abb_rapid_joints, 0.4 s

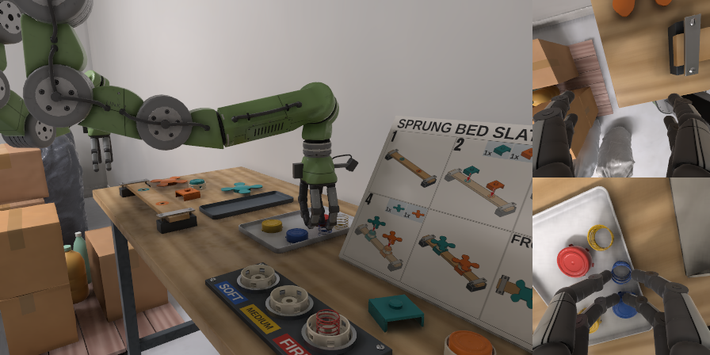R joints 29 -3 63 40 137 123 -130, 485 -421 36, 0 0 -100, -53 -85 0, 26, tips 18 -20 147, 18 22 146, -18 9 143, -18 -10 143. L joints 32 -26 65 77 112 158 142, 379 379 88, 0 0 -100, -47 -88 0, 126, tips 18 74 147, 18 -74 147, -18 -74 147, -18 74 147. Torso joints 710. Base. Camera -193 -935 347, 69 68 -24, 69 -72 -3
T_ROB_R: MoveAbsJ [29.0,-3.0,62.7,39.6,137.3,123.1,-129.6], vmax, fine, tool0;
T_ROB_R: g_MoveTo 25.6;
T_ROB_R: Set_thumb [18.2,-20.0,146.6];
T_ROB_R: Set_index [18.4,21.6,146.4];
T_ROB_R: Set_middle [-18.4,8.7,143.2];
T_ROB_R: Set_ring [-18.4,-10.1,142.9];
T_ROB_L: MoveAbsJ [31.5,-26.4,65.5,77.0,111.8,157.6,142.4], vmax, fine, tool0;
T_ROB_L: g_MoveTo 126.1;
T_ROB_L: Set_thumb [18.4,74.0,146.6];
T_ROB_L: Set_index [18.4,-74.1,146.5];
T_ROB_L: Set_middle [-18.4,-74.1,146.5];
T_ROB_L: Set_ring [-18.4,74.1,146.5];
Set_torso [710.1];
Set_base [0.0,0.0,0.0];

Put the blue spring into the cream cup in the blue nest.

T_ROB_R: MoveAbsJ [29.7,-6.0,68.5,40.2,133.8,128.6,-131.6], vmax, fine, tool0;
T_ROB_R: g_MoveTo 10.9;
T_ROB_R: Set_thumb [18.2,-11.7,144.2];
T_ROB_R: Set_index [18.4,9.6,143.1];
T_ROB_R: Set_middle [-18.4,9.3,142.5];
T_ROB_R: Set_ring [-18.4,-9.6,142.7];
T_ROB_L: MoveAbsJ [31.6,-26.4,65.5,77.0,111.8,157.6,142.4], vmax, fine, tool0;
Set_base [0.2,0.1,0.0];
